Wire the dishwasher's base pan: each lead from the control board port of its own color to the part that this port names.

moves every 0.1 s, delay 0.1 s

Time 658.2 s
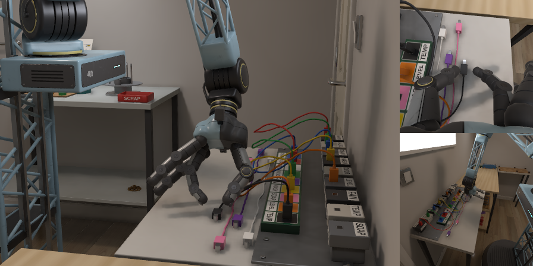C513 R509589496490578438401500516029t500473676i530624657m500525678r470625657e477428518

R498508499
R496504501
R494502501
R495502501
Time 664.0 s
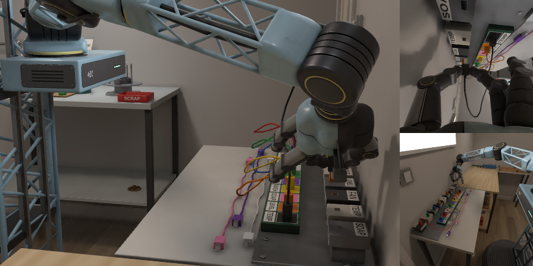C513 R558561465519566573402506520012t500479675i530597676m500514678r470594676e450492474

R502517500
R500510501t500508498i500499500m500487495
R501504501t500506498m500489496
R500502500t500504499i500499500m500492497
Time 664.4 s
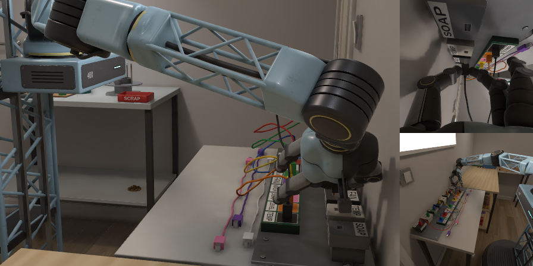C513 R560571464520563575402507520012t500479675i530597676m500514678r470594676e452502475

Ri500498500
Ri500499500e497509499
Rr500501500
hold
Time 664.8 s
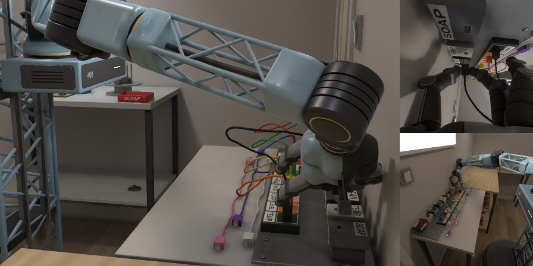C513 R560572464520564575402507520013t500478676i530594676m500514678r470594676e452504475

Rt500506498
R500500501
hold
hold
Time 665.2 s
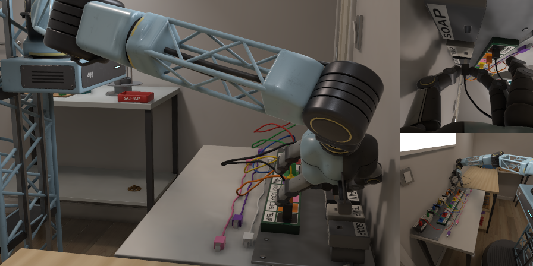C513 R560572464520564575402507520013t500478676i530595676m500514678r470596676e451505475

hold
hold
R501501500500500501500
R501504500500501502500e504506501
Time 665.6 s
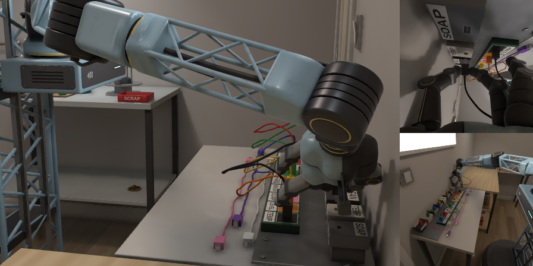C513 R560572464520564575402507520013t500478676i530595676m500514678r470596676e451505475

R501506501500501502500e502510501
R501508500500501502500e501510502
R501507500e504510501
R501506501e500510501
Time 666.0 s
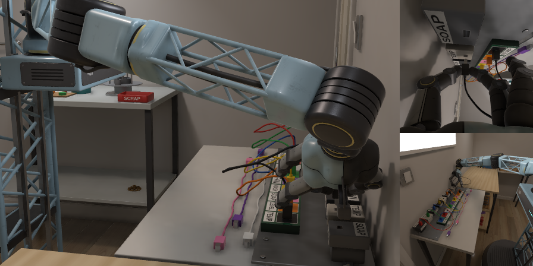C513 R560574464519564574402504521013t500478676i530595676m500514678r470596676e452508475

R500503500e500509500
R499503500t500507497m500490496e501508500
Rt500506498m500492497
hold
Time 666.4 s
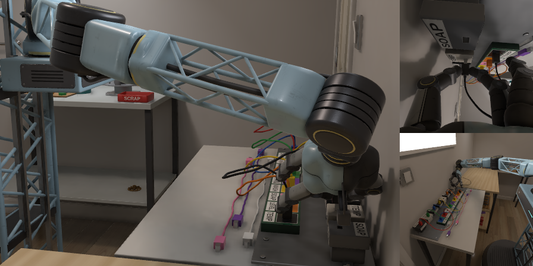C513 R560576464519564574402504522013t500478676i530595676m500514678r470596676e452511476

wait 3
R500500500
R500501500
R500502500
hold
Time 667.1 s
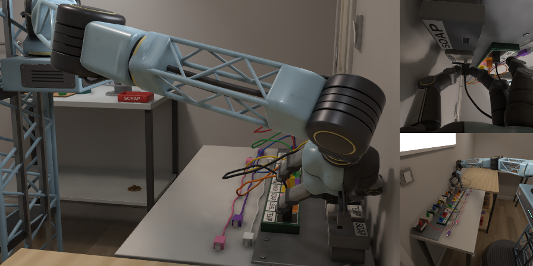C513 R560576464519564574402504522013t500478676i530595676m500515678r470596676e452512476

hold
Rt500507498m500490496
Rt500508497m500488495
Rt500510497m500486495
Rt500511496m500484493r500499501
Rt500512496m500482493
Rm500482492
hold
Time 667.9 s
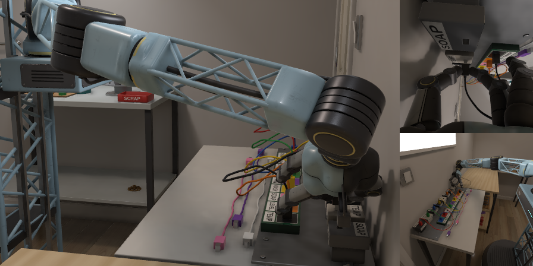C513 R560577464519564574402504522012t500479676i530595676m500514678r470595676e452512476

Rt500515494m500479490
R501502501t500518493m500474487
Rt500519492m500473486
R501504502
R501505502
R501506502
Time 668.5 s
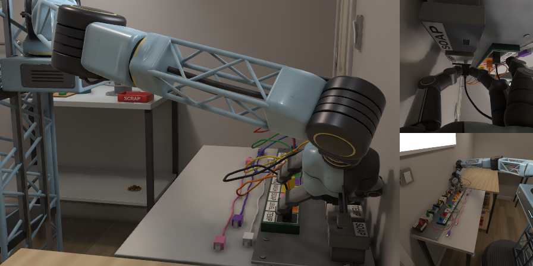C513 R560577464519564574402504522012t500479675i530595676m500514677r470595677e453512476

hold
hold
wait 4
Rt500516494i500503499m500476489r500503498
R501503502t500508497i500513493m500488495r500514492
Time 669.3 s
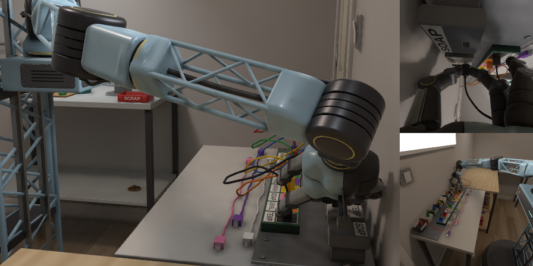C513 R560578464519564574402504522011t500479675i530595676m500514677r470595676e453513476

Rt500499500i500521488m500503500r500522487
Rt500496501i500526483m500508501r500521487
Rm500508501r500516489
Rt500496501i500510491m500507501r500511491
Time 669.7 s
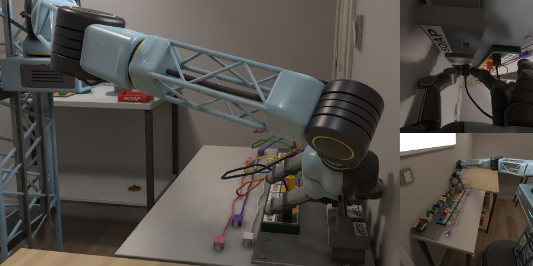C513 R560578464520564574403504522018t500478676i530618662m500519678r470616664e452513476

Rm500503500
Rt500497500m500500499
R501500501500499500500t500497500i500505496m500499500
R502498502500499498500i500505496
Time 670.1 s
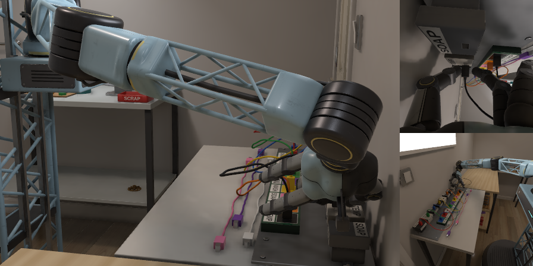C513 R560579464520564574403505522023t500476676i530620661m500523678r470624657e451513475

R503497502499499496500t500497500
R503495502499499496500
R503495501499499497500
hold
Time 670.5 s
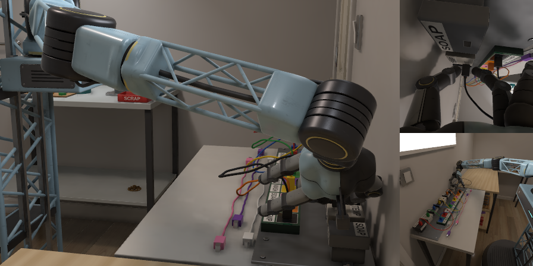C513 R561578465523564573403509522024t500476676i530625657m500522678r470625657e449513474

R502498500500499499500
hold
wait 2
Rt500503500m500496500
Rt500505500m500495500
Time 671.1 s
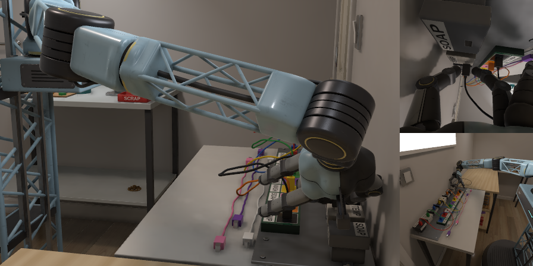C513 R561578465523564573403511522023t500476676i530625657m500522678r470625657e448513474

Rm500495500
R501498501t500505500m500494500
Rt500502500m500499500
Rt500512496i500498502m500481492r500497503
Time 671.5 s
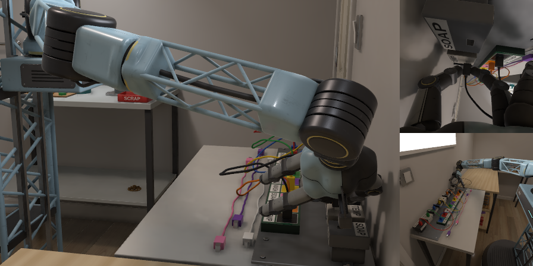C513 R561578465523564574403511521016t500480676i530625657m500519679r470625657e449513474

Rt500524489i500495505m500463480r500493506
Rt500532482i500492506m500451469r500493506
R500500500t500531483i500492507r500492506
R500501501i500492506m500453470r500492506
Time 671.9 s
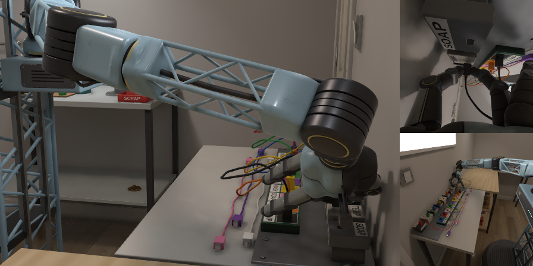C513 R561578465523564574403511521011t500483675i530620661m500517678r470619661e449513474

R500504501i500492506r500492506
R501506501i500492506r500492505
R501509502i500492505r500492505
R501512503i500493504r500492505
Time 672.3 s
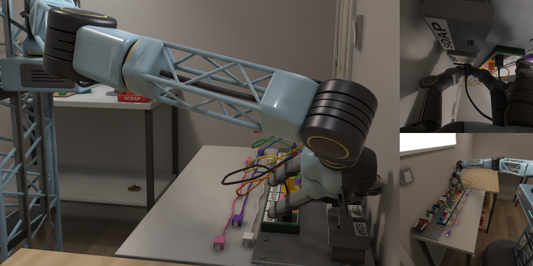C513 R561578465523564574403511521011t500483675i530611668m500517678r470611668e449513475

R501513503i500497502r500492505
R501514503i500496502m500453471r500492504
Ri500495502
Ri500497501r500496502
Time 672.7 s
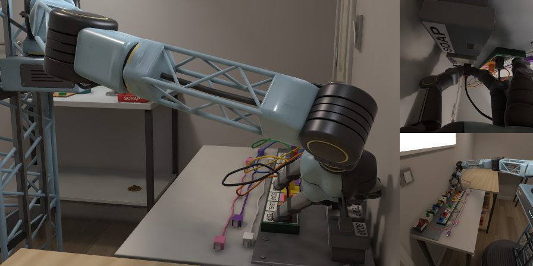C513 R561579465523564574403511521011t500483675i530605672m500517677r470601674e450514475

Ri500496502r500496502
Ri500495502
hold
hold
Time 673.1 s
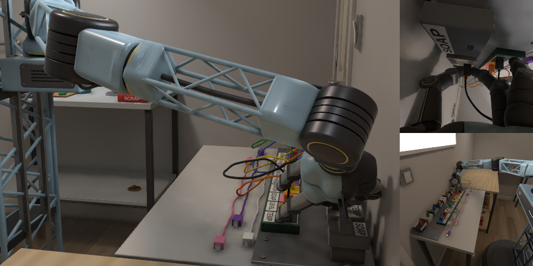C513 R561579465523564574403511521011t500483675i530599674m500517677r470596676e450514475

Ri500498501
hold
R500507503
R500505502
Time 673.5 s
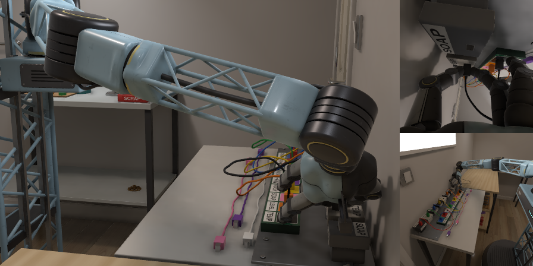C513 R561579465523564574403511521011t500483675i530595676m500517677r470596676e450514475

R500502501
R500500501
R500499501
hold
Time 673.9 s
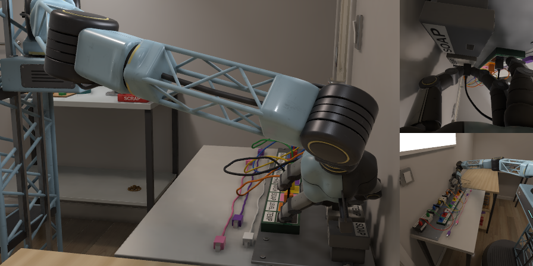C513 R561579465523564574403510521011t500483675i530595676m500517677r470596676e450514475

R500499501
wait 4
Rt500528485i500501499m500456473r500500499
R500499500t500517492i500512494m500471485r500511494
Rt500500499i500517491m500495497r500517491
Rt500491501i500522486m500507501r500523486
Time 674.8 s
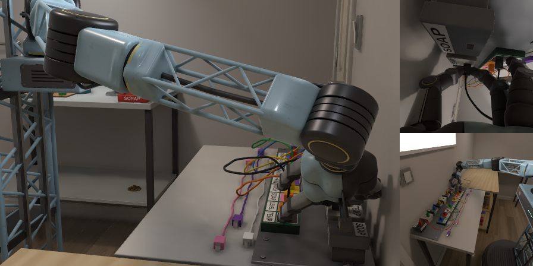C513 R561579465523564574403510521011t500482675i530597675m500517677r470597675e449514475

R500499500t500490501i500518488m500508501r500518487
Rt500490501i500515489m500509501r500512491
Rt500491501m500505500r500508493
Rt500492501m500501500
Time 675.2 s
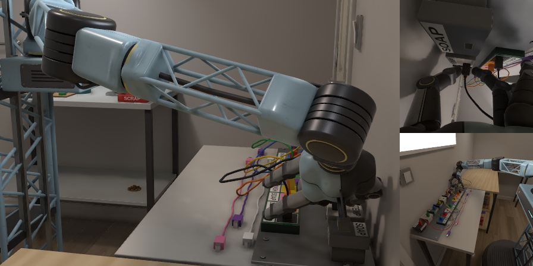C513 R561579465523564574403511521024t500477675i530621660m500524678r470620661e448514474

R502498498t500492501r500502498
R501496497i500502498
R501493495t500493500m500499500
R500488492t500493500
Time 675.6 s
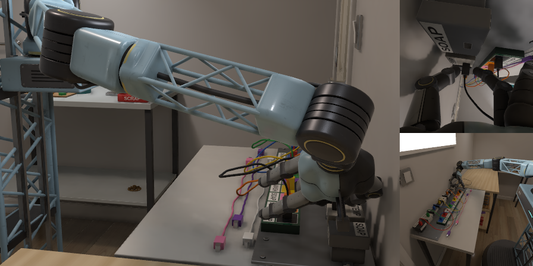C513 R561579465524564573403511522028t500474676i530623659m500525678r470624657e448514474

R500481489
R499472487i500503497
R498465488
R498459491499499501500
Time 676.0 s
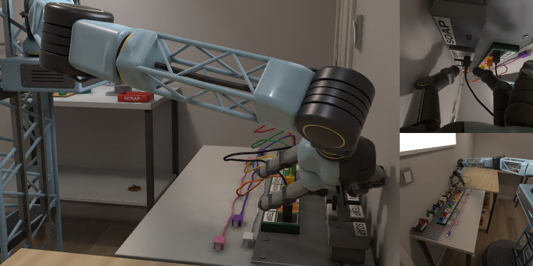C513 R559572461524564573403511522030t500472676i530623659m500525678r470624657e448510474

R495458495497499501500t500496500
R490463500493499502500t500498500
R481472503490499503500t500501500
R473483505486500504500t500504500
